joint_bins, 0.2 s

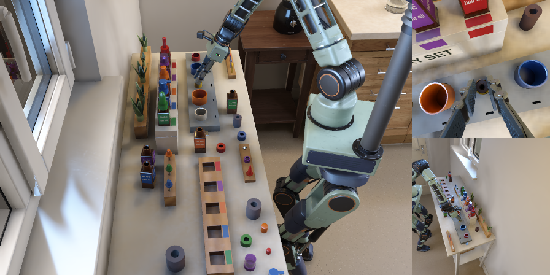R joints 38 39 1 107 54 28 -102, 534 -255 72, 45 14 -88, 29 -96 0, 23. Torso joints 403. Base. Camera 200 1086 1067, 16 -70 -69, -97 -22 0

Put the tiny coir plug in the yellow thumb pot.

128 128 128 128 128 128 128 36 128 128 128 128
